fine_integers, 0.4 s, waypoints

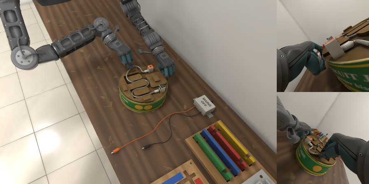R 456 70 110, 44 5 -90, 89 11 44, 0, tips 15 42 126, 17 53 126, 6 44 74, -10 40 66. L 597 204 47, 56 -9 -83, -82 13 -56, 0, tips 17 -42 106, 24 -50 107, 7 -44 63, -10 -43 56. Base. Camera 1042 -338 826, -48 38 -79, 60 80 3
45595,6981,11020,18565,20971,4849,0,1451,4190,12571,1699,5255,12579,642,4373,7427,-984,4002,6591,59694,20373,4669,-17427,20442,-6335,0,1729,-4151,10565,2350,-4998,10741,652,-4443,6295,-1010,-4342,5592,0,0,0

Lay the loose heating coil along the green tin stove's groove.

45402,6690,10927,18557,20975,4811,0,1619,5968,11984,1898,3963,12081,642,4373,7127,-984,4052,6341,59255,19575,4497,-17370,20519,-6370,48,1929,-5513,9711,2187,-3724,9803,654,-4433,6290,-1007,-4321,5594,0,-2,-6
